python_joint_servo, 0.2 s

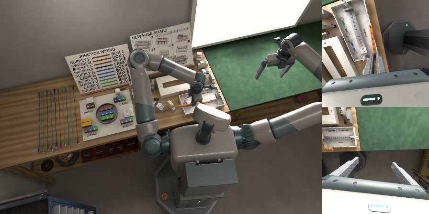R joints -4 121 26 112 -54 96 -148, 416 -452 351, 0 0 -100, 0 -100 0, 128. L joints 118 9 -104 125 -71 68 22, 386 -35 148, 0 0 -100, -100 -7 0, 9. Torso joints 617. Base. Camera -286 187 1408, 47 -1 -88, -8 -100 -3
right.servo_j([-0.069, 2.105, 0.445, 1.951, -0.942, 1.668, -2.589])
right.gripper.move(0.128)
left.servo_j([2.055, 0.161, -1.812, 2.174, -1.245, 1.188, 0.390])
left.gripper.move(0.009)
torso.move(0.617)
base.move(0.000, 0.000, 0.000)

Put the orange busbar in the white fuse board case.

right.servo_j([-0.069, 2.107, 0.446, 1.952, -0.941, 1.667, -2.587])
left.servo_j([2.055, 0.164, -1.812, 2.176, -1.246, 1.187, 0.390])
left.gripper.move(0.000)
base.move(0.019, -0.046, 0.042)
